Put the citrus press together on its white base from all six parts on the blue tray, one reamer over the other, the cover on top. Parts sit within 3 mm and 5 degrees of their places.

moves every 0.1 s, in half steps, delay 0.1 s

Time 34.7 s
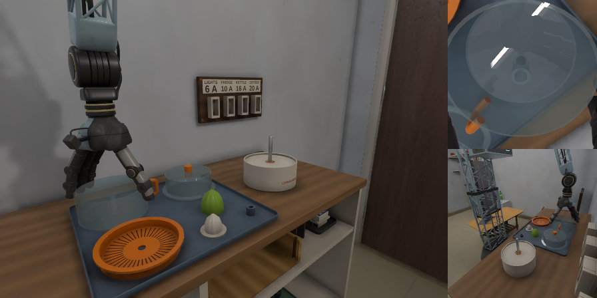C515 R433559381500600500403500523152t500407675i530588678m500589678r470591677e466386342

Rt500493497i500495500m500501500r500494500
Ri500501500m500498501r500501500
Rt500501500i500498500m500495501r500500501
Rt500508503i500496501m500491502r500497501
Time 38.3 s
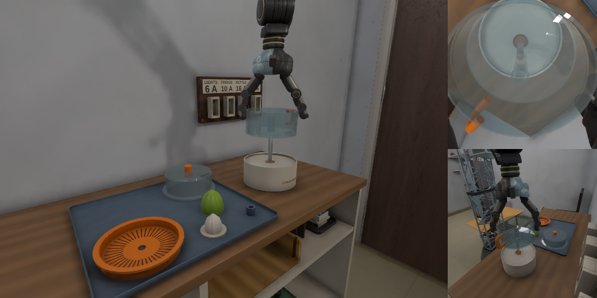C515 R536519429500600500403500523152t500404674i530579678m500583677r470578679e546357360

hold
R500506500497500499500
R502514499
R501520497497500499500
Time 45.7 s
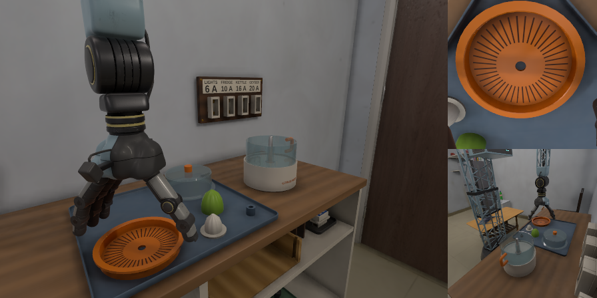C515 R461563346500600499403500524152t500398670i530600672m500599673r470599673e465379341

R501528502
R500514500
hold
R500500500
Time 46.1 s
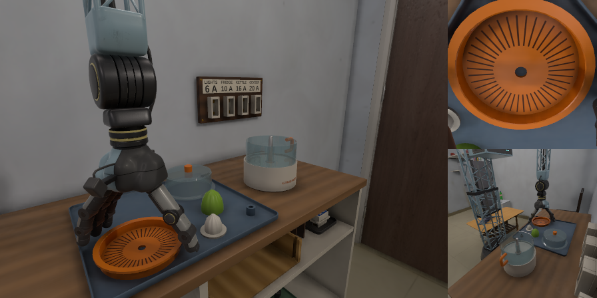C515 R461567347500600499403500524152t500398670i530600672m500599673r470599673e465383341

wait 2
Rt500503502i500498502m500498502r500496503
Rt500506504i500494504m500494504r500493504
Rt500509506i500491506m500491506r500489505
Rt500511504i500489504m500489504r500488503
Rt500513503i500488503m500488503r500488502
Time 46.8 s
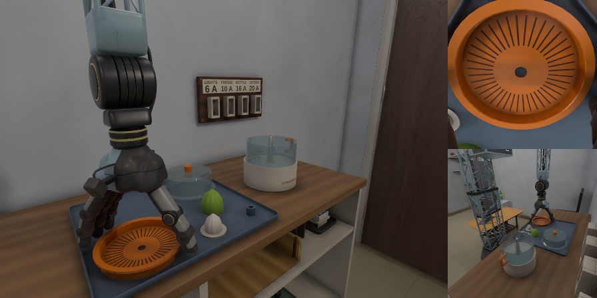C515 R461567347500600500403500524152t500403674i530594677m500594677r470591677e465383341

Rt500511501i500489501m500494501r500494501
Rt500492497i500495500m500500501r500496500
Rt500490496i500502500m500498501r500500501
Rt500496499i500501501m500495502r500498501
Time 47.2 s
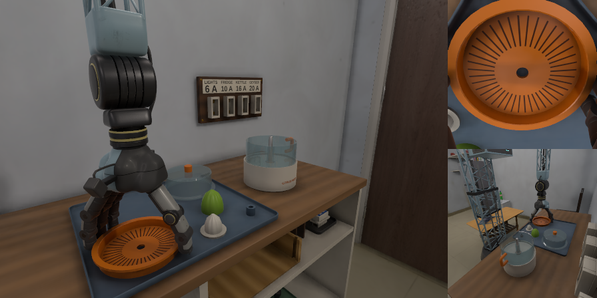C515 R461567347500600500403500524152t500406674i530584678m500589678r470583678e465383341

Rt500510505i500492501m500487501r500493501
Rt500513506i500489501m500488501r500492501
Rr500491501
R501488502t500511505m500491501r500494500
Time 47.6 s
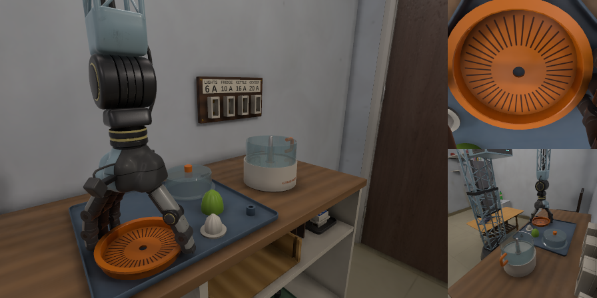C515 R461567347500600499403500524152t500405674i530579679m500583678r470578679e465382341

R504468502m500491502
R513444515t500512505m500492502
R532426535
R551422556
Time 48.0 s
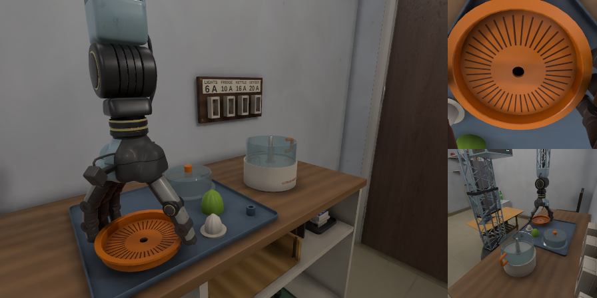C515 R463559348500600500403500524152t500405674i530578678m500583678r470577678e469373342

R563428570500500500500
R569438576
R571446579
R573452580t500510504m500491502
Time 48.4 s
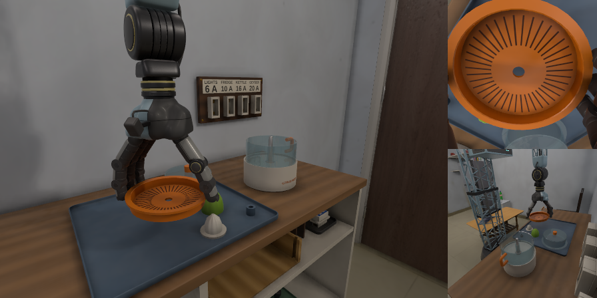C515 R475545362500600500403500523152t500405675i530579678m500583677r470577678e486361349

R574456582
R575460584
R575462584
R575464584e582482518
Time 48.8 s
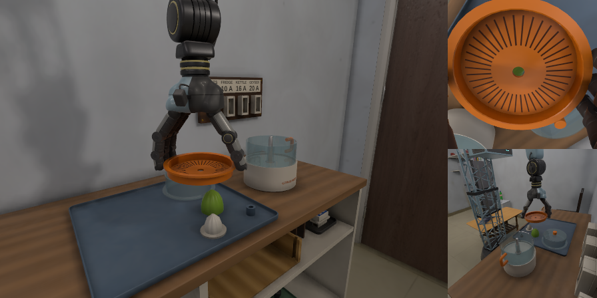C515 R490537379500600500403500523152t500405674i530579678m500583677r470577678e505355355

R576466585e580484514
R576470585e581490513
R579472586502500499500
R579474586
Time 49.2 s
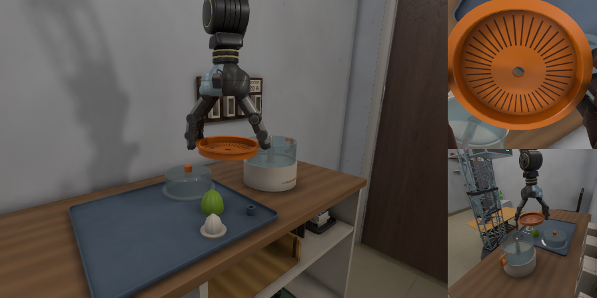C515 R508529398500600500403500523152t500405674i530579678m500583677r470577678e521353358

R576476585
R576480585t500509504m500491503r500495501
R579484586
R574490582
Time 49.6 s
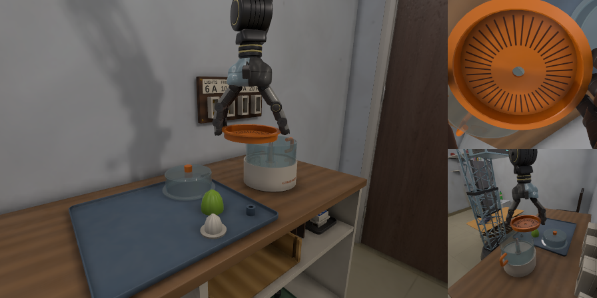C515 R524525416500600500403500523152t500404674i530578678m500582678r470577678e537356360

R564496572
R548506556
R532516535
R518516520
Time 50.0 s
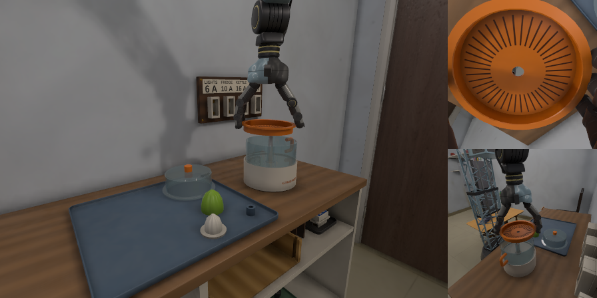C515 R534526427500600500403500523152t500404674i530578679m500582678r470577678e545363362

hold
hold
hold
hold
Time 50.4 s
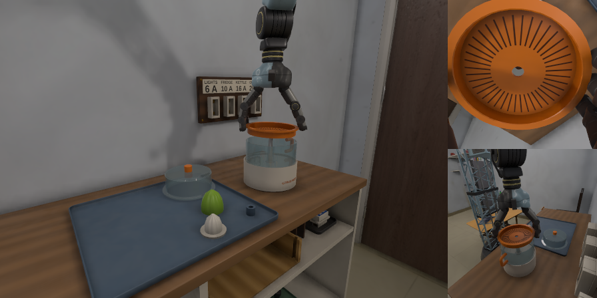C515 R536527428500600500403500523152t500404674i530578679m500582678r470577678e546364362

hold
R498502501497500499500
R498506501495500499500
R498510501496500498500
R500512500
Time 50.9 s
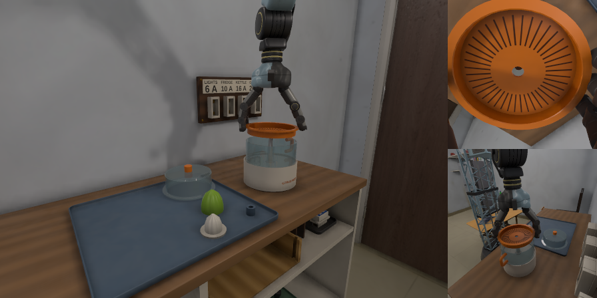C515 R535528429501600498403501523152t500404674i530578679m500582678r470577678e545366362

R499512498
R500512500
R500512500
R500512500
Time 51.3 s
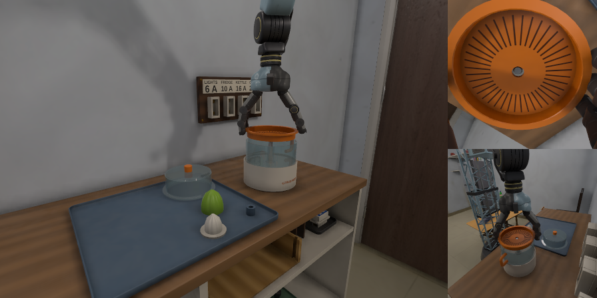C515 R535531429502600498403502524152t500404674i530578679m500582678r470577678e544368363

R499512498
R499512498
R502512499
R502512499
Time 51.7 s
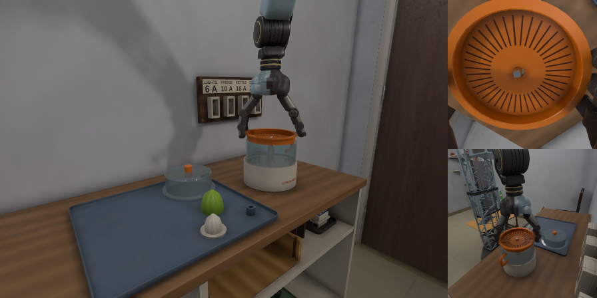C515 R535534429501600498403502523152t500404674i530578678m500582678r470577678e544371363

R500512500t500509504i500496501m500490502r500495501
R500514500
R499512503499500498500
R500510500
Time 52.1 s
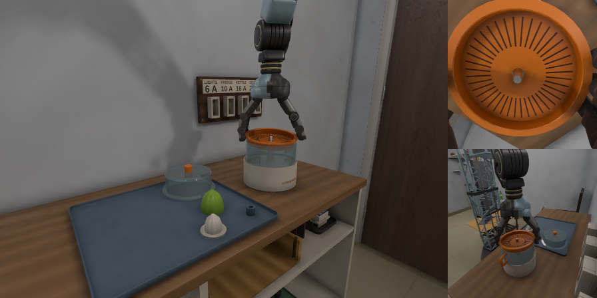C515 R535536429501600498403502523152t500404674i530578679m500581678r470575679e544373364

R500514500
R500500500
hold
hold
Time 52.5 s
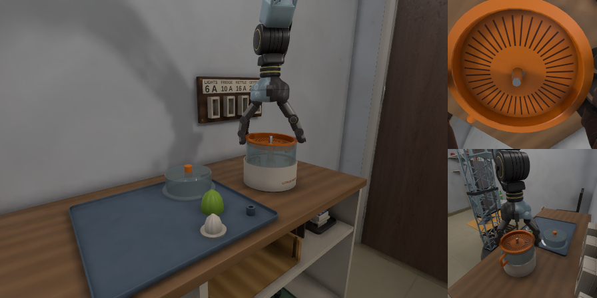C515 R535536429502600498403502523152t500404674i530577679m500581678r470575679e544373364

hold
hold
hold
hold
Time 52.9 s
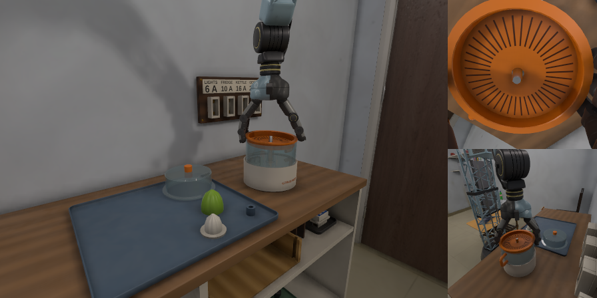C515 R535536429502600498403502523152t500404674i530577679m500581678r470575679e544373364

R499498498496500498500
R500496500491500496500
R498500501488500495500
R500506500
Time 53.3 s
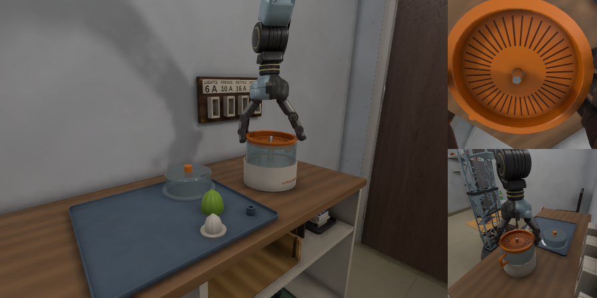C515 R535536429503600494403505523152t500404674i530577679m500581678r470575679e542375364

R499510498
R502510499
R500512500
R500510500
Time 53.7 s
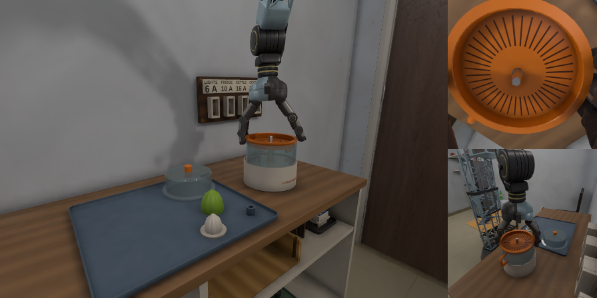C515 R535538429504600492403506523152t500404674i530577679m500581678r470575679e542378364

hold
hold
Rt500508504
Rt500504502i500499500m500496501r500498500
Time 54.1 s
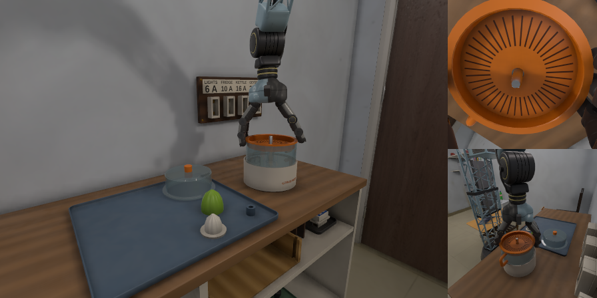C515 R535538429505600492403507523152t500403674i530577679m500581678r470575679e542378364

Rt500501500i500501500m500501500r500501500
R501500497t500500499
Ri500501500m500501500r500501500
R500498500t500499499i500501500m500501500r500501500
R500496500t500498499i500502500m500501500r500502500
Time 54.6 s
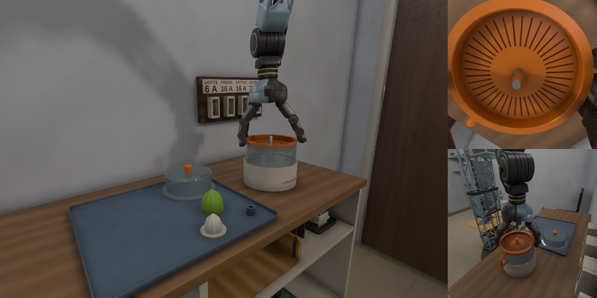C515 R535538429504600492403506523152t500402673i530579679m500583678r470577678e542378364

R500484500t500495497i500506500m500504501r500506500
R497472495t500493496i500513498m500511498r500508501
R489464481t500492495i500517495m500514496r500516497
R476464463500498500500t500511505i500498499m500496500r500498499
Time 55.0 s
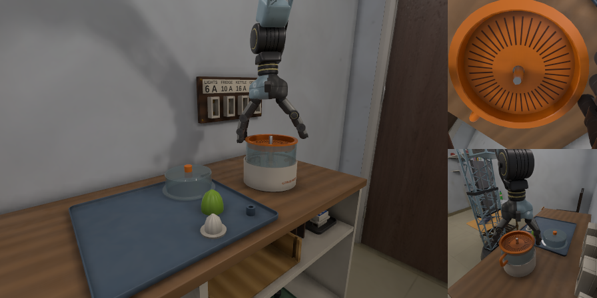C515 R535534427504600492403506523152t500396669i530591677m500593676r470586678e542373364

R465474442501494502500t500517507i500489501m500491502r500490500
R457486428501490502500t500521506i500491502m500491502r500486500
R456498419501486502500t500517503i500495501m500494501r500489500
R454504420501484502500t500513501i500494500m500493500r500490500
